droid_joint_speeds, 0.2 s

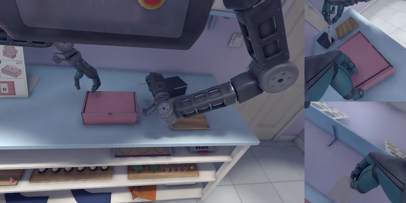R joints -12 48 -73 106 74 80 -55, 269 -160 191, 86 8 -50, 49 7 87, 0, tips 15 40 123, 24 51 125, 6 51 124, -10 42 56. L joints 23 52 -70 118 52 -54 -32, 284 128 136, 1 20 -98, 2 98 20, 46, tips 15 -17 124, 21 -78 125, 4 -78 125, -12 -78 122. Torso joints 719. Base. Camera -376 -10 624, 74 -21 -64, -16 -98 13

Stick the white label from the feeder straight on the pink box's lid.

[-0.07, -0.53, -0.02, -0.17, -0.08, 0.04, -0.36, 1.00, 0.000, 0.000, 0.000, 0.000, 0.000, 0.000, 0.000, 0.000, 0.000, 0.000, 0.000, 0.000, 0.00, 0.00, 0.00, 0.00, 0.00, 0.00, 0.00, 0.51, 0.000, 0.000, 0.000, 0.000, 0.000, 0.000, 0.000, 0.000, 0.000, 0.000, 0.000, 0.000, 0.000, 0.000, 0.000, 0.00]
